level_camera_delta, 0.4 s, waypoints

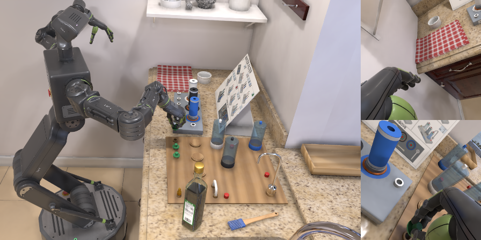R 40 931 1303, 0 100 1, 100 0 8, 5, tips 15 35 124, 24 55 125, 6 56 125, -10 40 59, -21 40 54. L -402 770 1866, 1 100 0, -92 0 -40, 96, tips 15 12 123, 21 -106 124, 4 -106 125, -13 -107 122, -28 -104 102. Base. Camera 1022, 4 57 82, 100 -7 0

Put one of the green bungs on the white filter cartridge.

R499442596500484501495t502513496i498492497m500494497r499502497l500502497 L500501501500500500500 B500500500
